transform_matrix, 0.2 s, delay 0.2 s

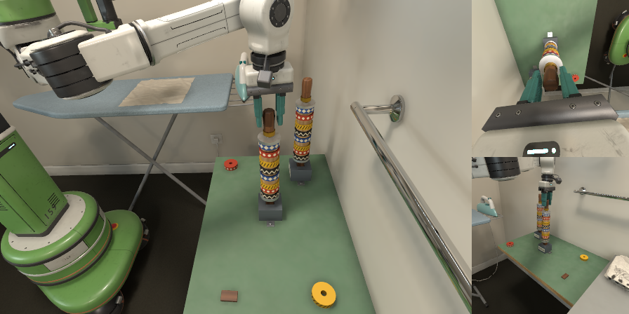R 919 -144 333, 0 0 -100, -100 -9 0, 37. Base. Camera 904 -669 640, -11 78 -62, 99 7 -9
matrix: 0.088 -0.996 0.004 0.919 -0.996 -0.088 0.001 -0.144 0.000 -0.004 -1.000 0.333; gripper: 0.037
base: 0.000 0.000 0.000

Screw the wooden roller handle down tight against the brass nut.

matrix: 0.086 -0.996 0.004 0.919 -0.996 -0.086 0.001 -0.144 -0.001 -0.004 -1.000 0.333; gripper: 0.000
